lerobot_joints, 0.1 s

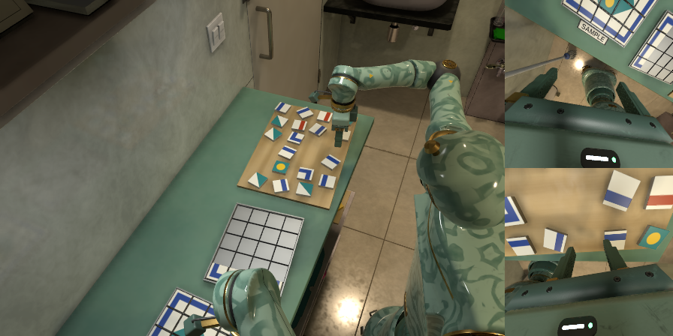R joints 110 101 -86 125 -127 121 -15, 353 -458 910, 0 1 -100, -3 -100 -1, 52. L joints 152 48 -111 102 164 -121 93, 476 250 1087, 1 0 -100, 1 -100 0, 110. Torso joints 200. Base. Camera 391 454 1801, 17 -64 -75, -98 -18 -8
{"right_j1.pos": 110.3, "right_j2.pos": 100.5, "right_j3.pos": -86.2, "right_j4.pos": 125.4, "right_j5.pos": -126.8, "right_j6.pos": 121.4, "right_j7.pos": -14.7, "right_grip.pos": 47, "left_j1.pos": 151.6, "left_j2.pos": 47.9, "left_j3.pos": -110.9, "left_j4.pos": 102.1, "left_j5.pos": 163.9, "left_j6.pos": -121.5, "left_j7.pos": 93.4, "left_grip.pos": 100, "t1.pos": 200.0, "forward.pos": 0.0, "left.pos": 0.0, "turn_left.pos": 0.0}

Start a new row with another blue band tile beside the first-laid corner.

{"right_j1.pos": 113.6, "right_j2.pos": 104.3, "right_j3.pos": -90.4, "right_j4.pos": 121.7, "right_j5.pos": -129.9, "right_j6.pos": 122.1, "right_j7.pos": -16.9, "right_grip.pos": 47, "left_j1.pos": 151.5, "left_j2.pos": 47.8, "left_j3.pos": -110.9, "left_j4.pos": 102.1, "left_j5.pos": 163.8, "left_j6.pos": -121.4, "left_j7.pos": 93.3, "left_grip.pos": 100, "t1.pos": 200.3, "forward.pos": 0.1, "left.pos": 0.0, "turn_left.pos": 0.0}
